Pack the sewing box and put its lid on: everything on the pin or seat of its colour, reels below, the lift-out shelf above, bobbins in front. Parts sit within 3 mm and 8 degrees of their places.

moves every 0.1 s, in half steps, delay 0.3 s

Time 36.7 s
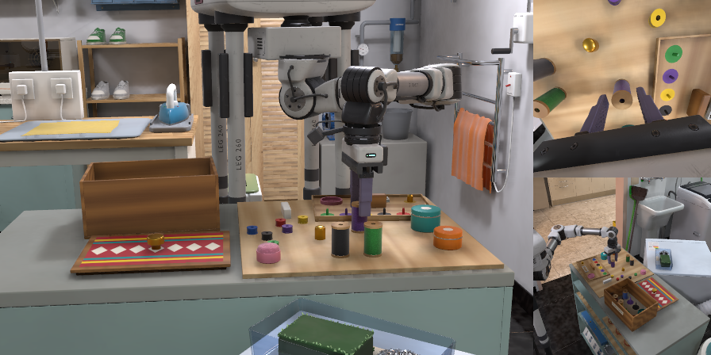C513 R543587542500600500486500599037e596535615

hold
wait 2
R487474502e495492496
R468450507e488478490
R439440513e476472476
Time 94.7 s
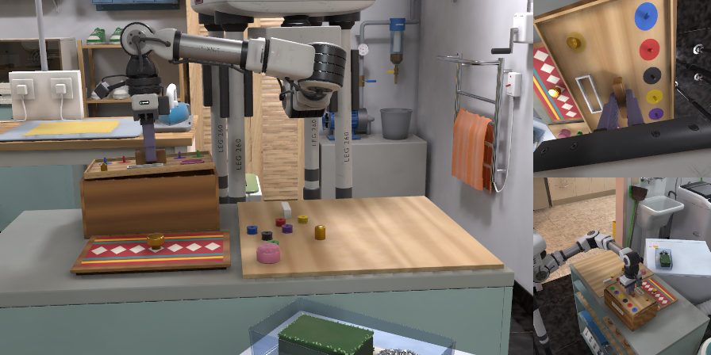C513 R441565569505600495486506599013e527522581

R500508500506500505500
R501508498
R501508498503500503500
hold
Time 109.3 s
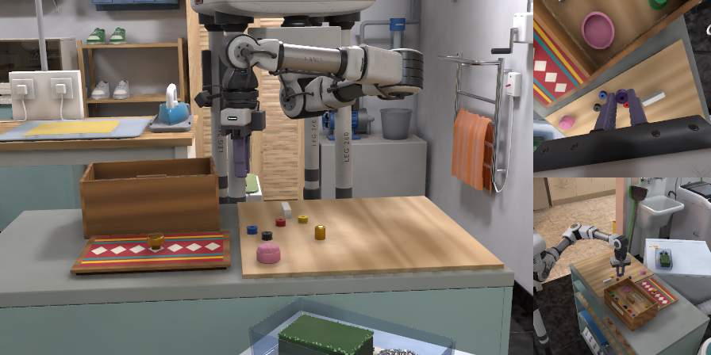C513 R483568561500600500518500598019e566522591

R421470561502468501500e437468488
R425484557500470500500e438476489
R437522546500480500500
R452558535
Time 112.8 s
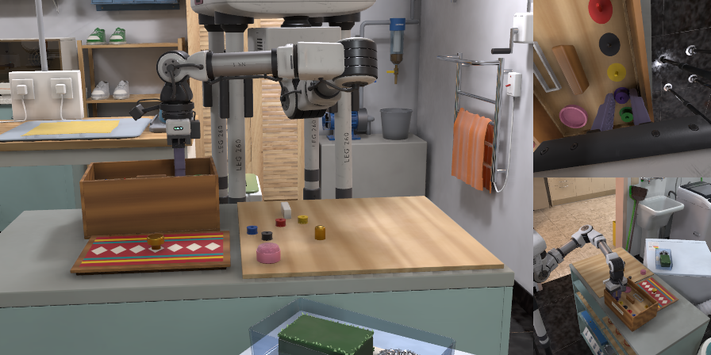C513 R454575583500600499486501599025e544519585

R580462466
R596492459
R603516457503500500500
R603524457
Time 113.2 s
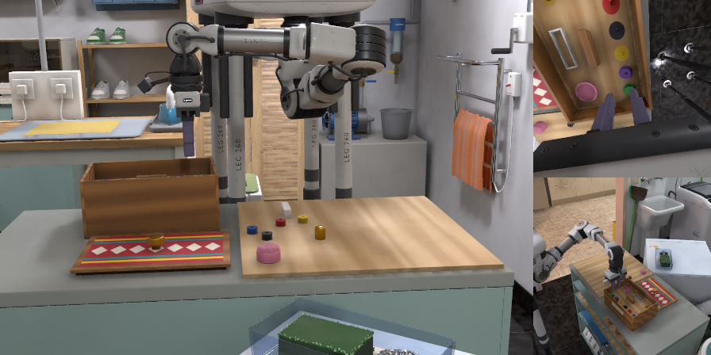C513 R466564577499600498486502599036e553514589

R600530457
R600532457
R599534458
R599536458
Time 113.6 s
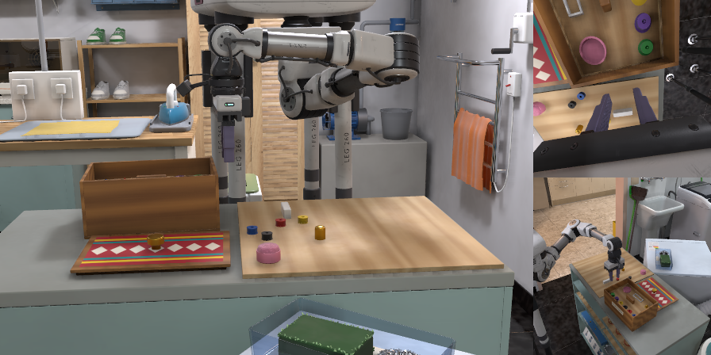C513 R488569568499600500486500599036e572520596

R598540460
R591544462
R569548469
R543546481
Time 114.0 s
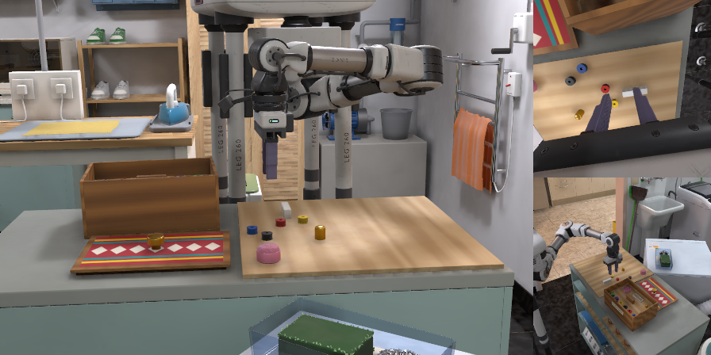C513 R506576561499600500486500599036e585526604

R519528493
R507510498
hold
hold
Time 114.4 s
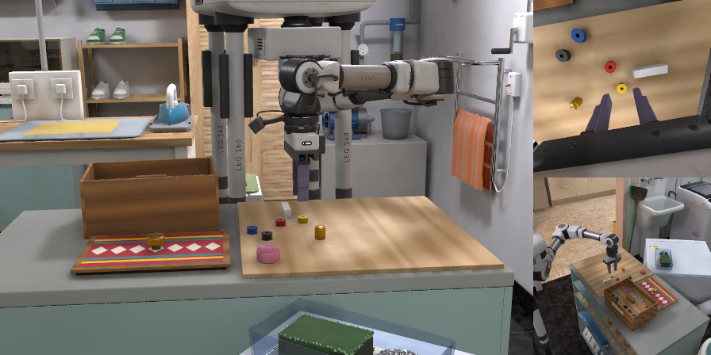C513 R516584557500600500486500599036e591532609

R500510500
R503522500
R503532500
R500536500
R500532500
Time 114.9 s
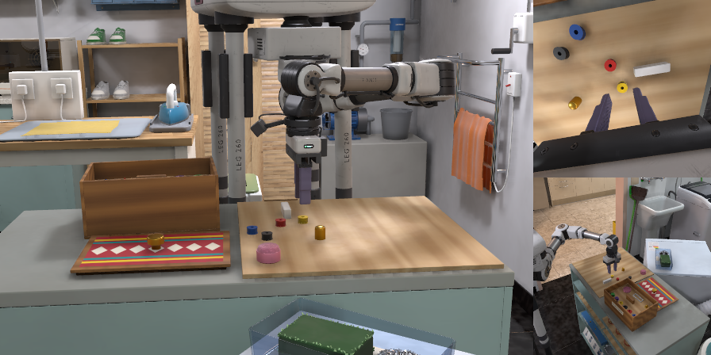C513 R516586557500600500486500599036e591533609

R500526500
R500516500
R500508500500502500464
R500504500
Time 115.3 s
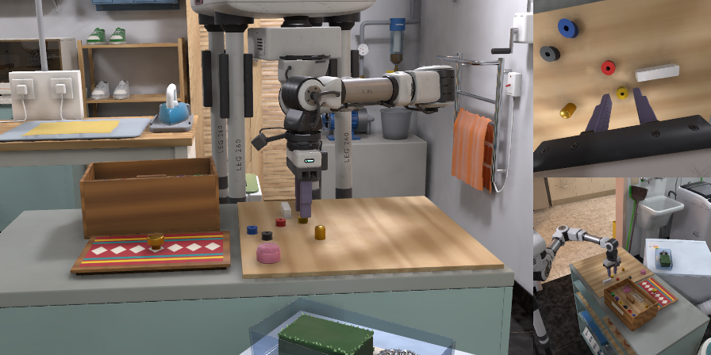C513 R517592556500600500486500599036e591536608

R500504500
hold
hold
hold
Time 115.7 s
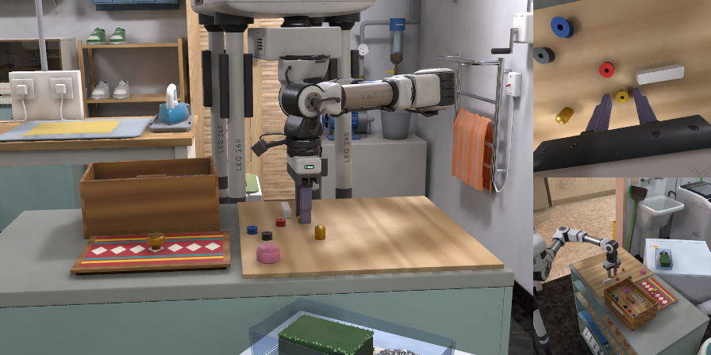C513 R517594556500600500487500599019e591536608

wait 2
R496466502e498492499
R488432505
R461416514
R434420522
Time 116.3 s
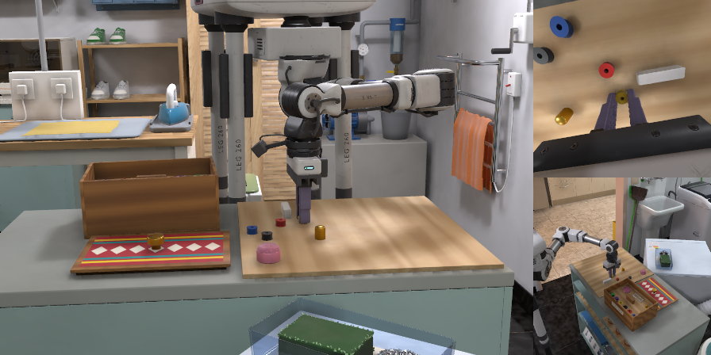C513 R516592557500600500487500599018e591536608

R413432531501500498500
R403442533
R399452535
R396458535
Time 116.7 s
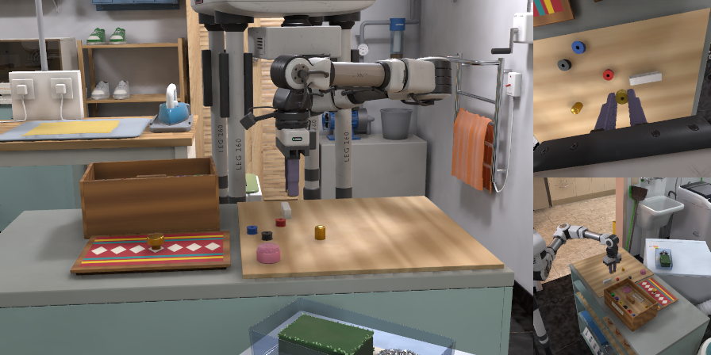C513 R507577560500600499487501599018e584527603

R395462536
R394462538
R394464538
R394468538
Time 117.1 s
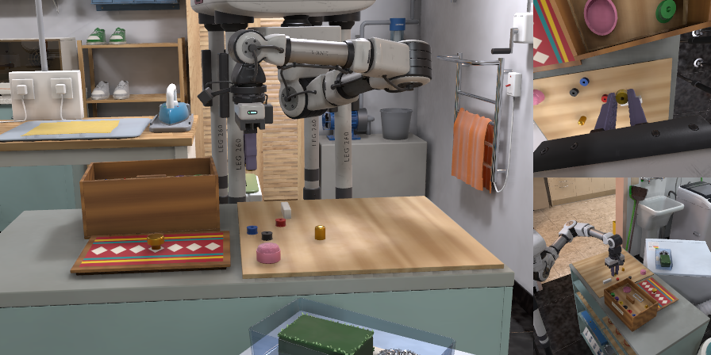C513 R486567567501600500487500599018e569519594

R392474537
R392486537
R403518533
R424550527
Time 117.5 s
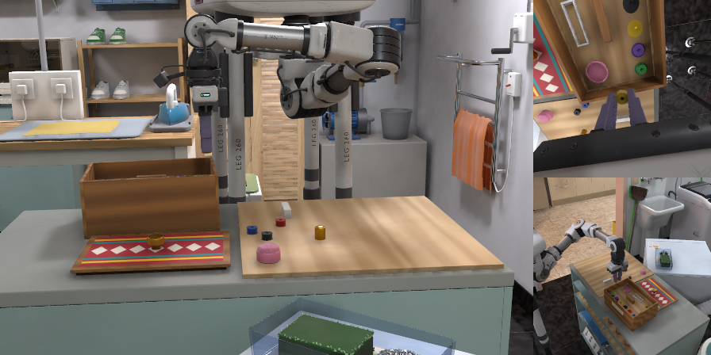C513 R460560576500600500486500599018e549513588

R456566515
R485564505
R500540500
R503516500
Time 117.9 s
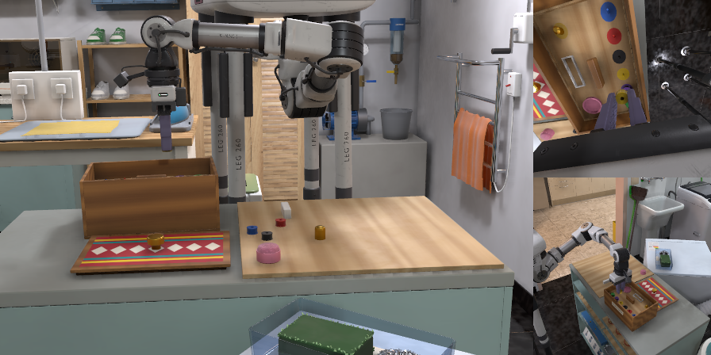C513 R444567582501600500487500599018e534514584

hold
hold
R500504497
R500508497
